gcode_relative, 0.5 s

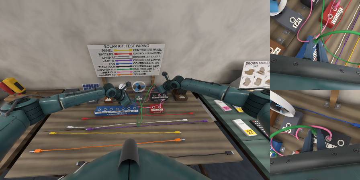R 626 -193 101, 54 33 -77, 52 -85 0, 10. L 515 -13 96, 23 -60 -77, -94 -35 0, 10. Base. Camera 113 -4 569, 75 -3 -66, -5 -100 0

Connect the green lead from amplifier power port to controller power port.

T1 G91 G1 X0.2 Y0.1 Z-13.8 A0.6 B-0.3 C-0.3 S0.0
T2 G91 G1 X0.2 Y0.5 Z-14.1 A0.0 B0.0 C0.0 S0.0
